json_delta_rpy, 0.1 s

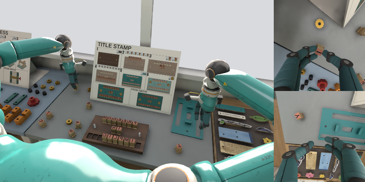R 467 -321 904, 0 -1 -100, 99 15 0, 28, tips 0 -23 145, 12 22 147, -12 22 147. L 605 314 859, 0 -1 -100, -86 -51 1, 12, tips 0 15 145, 12 -15 147, -12 -12 146. Base. Camera -78 -196 1451, 76 19 -63, 25 -97 1

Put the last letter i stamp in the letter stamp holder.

{"left": {"position": {"x": -16.9, "y": -16.2, "z": 8.8}, "rotation": {"roll": -1.2, "pitch": 0.8, "yaw": -1.0}, "grip": 0.08}}
